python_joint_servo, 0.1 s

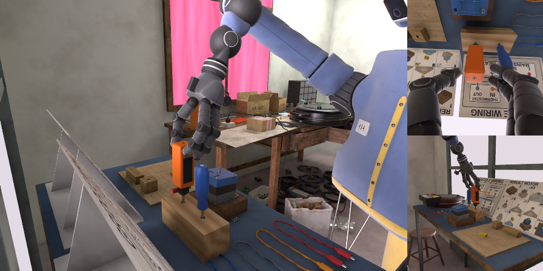R joints 130 22 -107 120 -61 7 70, 691 80 222, 39 23 -89, -51 86 0, 60, tips 0 -42 177, 15 41 179, -15 41 179. Torso joints 519. Base. Camera 686 665 401, -6 -96 -26, -100 7 0
arm.servo_j([2.273, 0.383, -1.863, 2.087, -1.056, 0.116, 1.224])
arm.gripper.move(0.060)
arm.move_thumb(0.000, -0.042, 0.177)
arm.move_index(0.015, 0.041, 0.179)
arm.move_middle(-0.015, 0.041, 0.179)
torso.move(0.519)
base.move(0.000, 0.000, 0.000)

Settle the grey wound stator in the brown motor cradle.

arm.servo_j([2.303, 0.390, -1.845, 2.075, -1.072, 0.161, 1.218])
arm.gripper.move(0.061)
